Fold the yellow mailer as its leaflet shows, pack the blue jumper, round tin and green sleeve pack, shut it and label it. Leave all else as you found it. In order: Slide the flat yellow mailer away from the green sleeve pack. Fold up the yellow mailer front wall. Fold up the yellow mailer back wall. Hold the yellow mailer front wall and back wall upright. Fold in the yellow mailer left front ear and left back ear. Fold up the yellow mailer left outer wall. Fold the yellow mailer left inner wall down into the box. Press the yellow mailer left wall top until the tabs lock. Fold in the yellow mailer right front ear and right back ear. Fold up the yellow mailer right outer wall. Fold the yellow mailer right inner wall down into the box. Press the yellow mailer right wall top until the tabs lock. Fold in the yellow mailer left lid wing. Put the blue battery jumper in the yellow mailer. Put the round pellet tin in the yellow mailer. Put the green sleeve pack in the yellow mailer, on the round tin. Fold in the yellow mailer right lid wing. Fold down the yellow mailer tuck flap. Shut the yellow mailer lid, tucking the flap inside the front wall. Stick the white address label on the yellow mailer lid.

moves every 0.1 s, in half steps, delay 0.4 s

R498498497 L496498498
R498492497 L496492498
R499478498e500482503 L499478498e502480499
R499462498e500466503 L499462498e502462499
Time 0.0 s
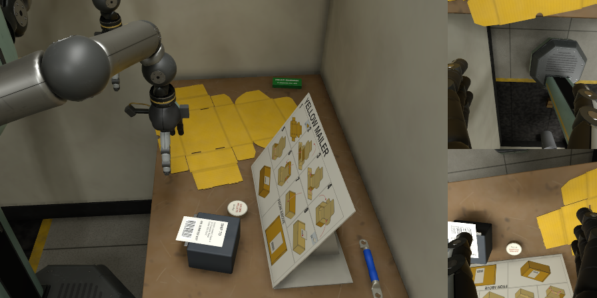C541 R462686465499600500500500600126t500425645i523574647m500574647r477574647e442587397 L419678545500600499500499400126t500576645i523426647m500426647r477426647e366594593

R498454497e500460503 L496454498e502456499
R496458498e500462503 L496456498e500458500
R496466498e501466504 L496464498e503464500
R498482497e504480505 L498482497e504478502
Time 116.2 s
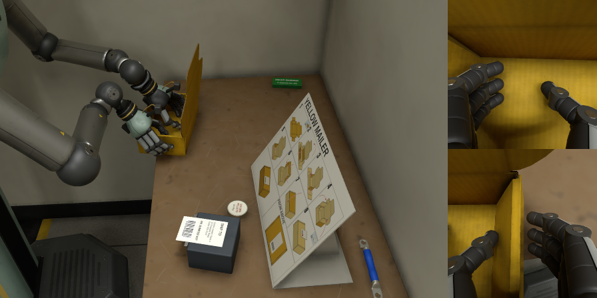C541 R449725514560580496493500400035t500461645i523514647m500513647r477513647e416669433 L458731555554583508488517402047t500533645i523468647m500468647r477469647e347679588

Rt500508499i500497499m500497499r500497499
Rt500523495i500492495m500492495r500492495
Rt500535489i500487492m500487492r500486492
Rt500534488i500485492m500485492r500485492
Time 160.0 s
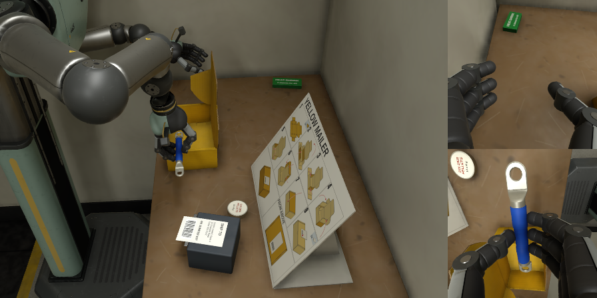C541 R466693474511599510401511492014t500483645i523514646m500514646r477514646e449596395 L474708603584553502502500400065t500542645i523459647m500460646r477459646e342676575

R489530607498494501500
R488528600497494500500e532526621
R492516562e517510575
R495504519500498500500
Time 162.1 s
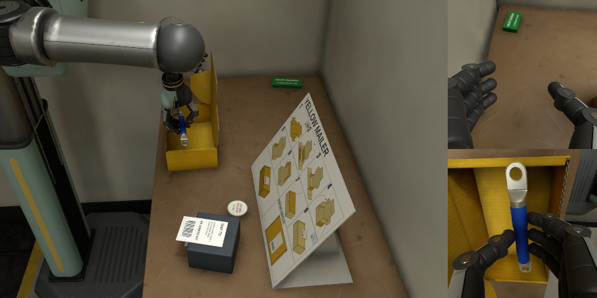C541 R465708518504600506401505485014t500483645i523514646m500514646r477514646e477606449 L474707603585553502502500400065t500542645i523459647m500460646r477459646e342676575

R498552501
R500546500
R499538498
R496520498
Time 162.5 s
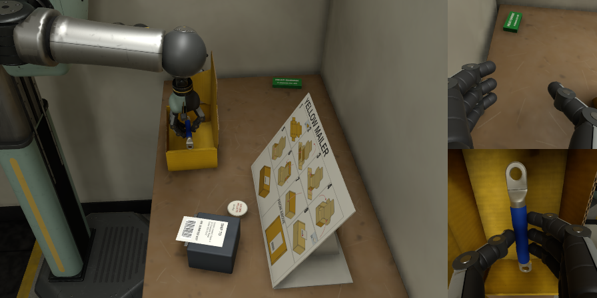C541 R468719524501600505401502487014t500483645i523514646m500514646r477514646e477614455 L474708603585553502502500400065t500542645i523459647m500460646r477459646e342676575

R498504497
Rt500507498m500494498r500495498
hold
R499500498t500505498i500497499m500495498r500496499
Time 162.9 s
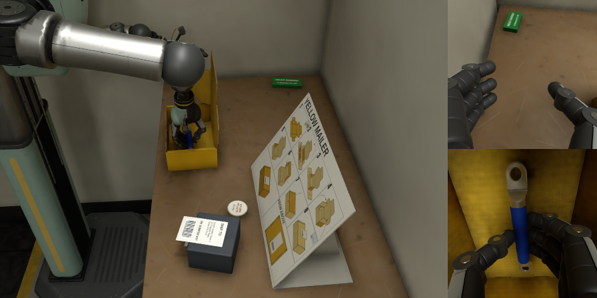C541 R468729525501600506401502487014t500483645i523514646m500514646r477514646e475621456 L474708603584553502502500400065t500542645i523459647m500460646r477459646e342676575

Rt500502500i500499500m500498500r500499500
Rt500499500i500501500m500501500r500501500
hold
Rt500499500i500501500m500501500r500501500
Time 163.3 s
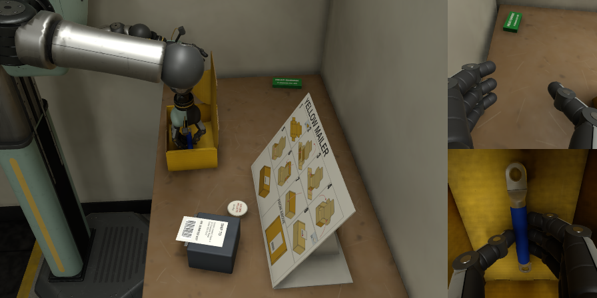C541 R467730525501600506401502487014t500483644i523514646m500514646r477514646e475621456 L474708603585553502502500400065t500542645i523459647m500460646r477459646e342676575

Rt500499500i500501500m500501500r500501500
Rt500497500i500503500m500503500r500503500
Rt500492500i500508500m500508500r500508500
Rt500489500i500514500m500511500r500511500
Rt500488500i500518500m500512500r500513500
Rt500488500i500520499m500512500r500512500
Rt500488500i500521499m500512500r500512500
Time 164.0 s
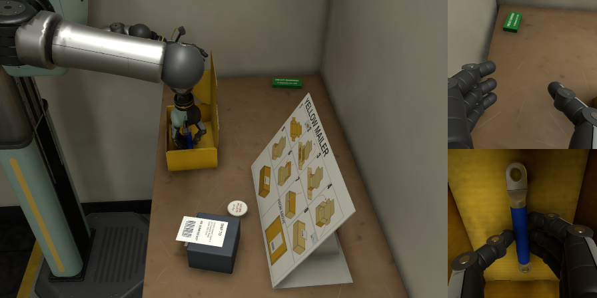C541 R468730524501600506401502487018t500480645i523516646m500516647r477516646e475621456 L474708603585553502502500400065t500542645i523459647m500460646r477459646e342676575

Rt500488500i500521498m500512500r500512500
Rt500487500i500510500m500512500r500512500
Rt500489500i500507500m500510500r500510500
Rt500494500i500501501m500509500
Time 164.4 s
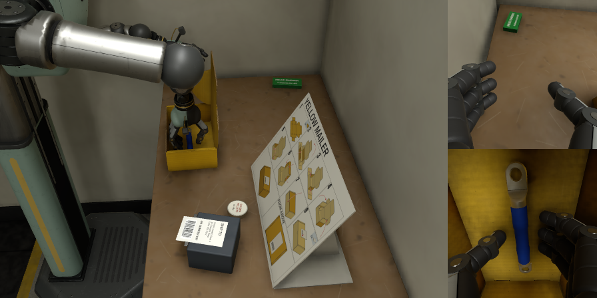C541 R468730524501600506401502487043t500468645i523533646m500529647r477529647e475621456 L474708603585553502502500400065t500542645i523459647m500460646r477459646e342676575

Rt500497500i500497501
Ri500496501m500502500
Ri500496501
Ri500496501m500499500r500501500
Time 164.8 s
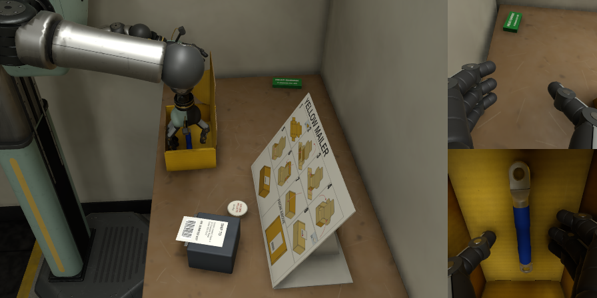C541 R468730525501600506401502487070t500455645i523550645m500543647r477543647e475621456 L474708603585553502502500400065t500542645i523459647m500460646r477459646e342676575

R499496498i500496501
R498470497i500496501
R495442496i500498500e508458494
R494424492i500500499
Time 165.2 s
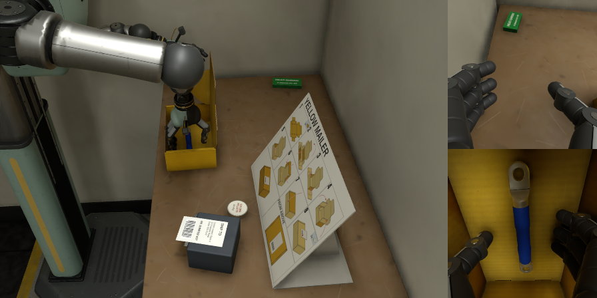C541 R467730524501600506401502487077t500452645i523549646m500547647r477546647e475621456 L474708603585553502502500400065t500542645i523459647m500460646r477459646e342676575

R491420484500502500500 L497498500
R495428466498508501500i500501500
R497444447498516501500i500501500
R502466423498526501500
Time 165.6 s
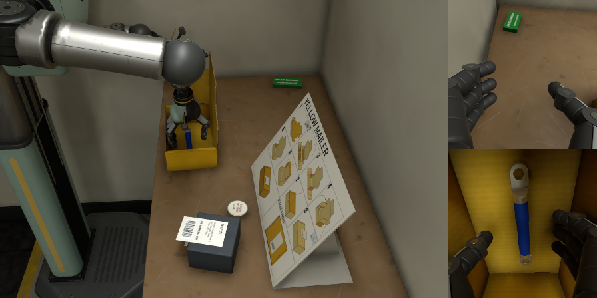C541 R467724524501600506401502487077t500452645i523545647m500547647r477546647e476617455 L474708603585553502502500400065t500542645i523459647m500460646r477459646e342676575

R507480407498534501500
R510488397498536501500
R511490396498536501500e467484404
R518494401497536502500
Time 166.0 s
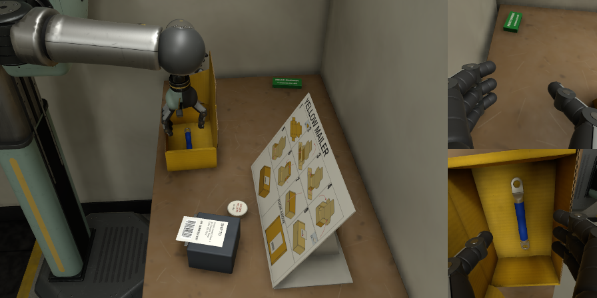C541 R467709517501600505400502493077t500452645i523546647m500547647r477546647e477607447 L474708603585553502502500400065t500542645i523459647m500460646r477459646e342676575

R525496408497534502500
R535498410498532501500
R546502415498530501500
R554506419498530501500
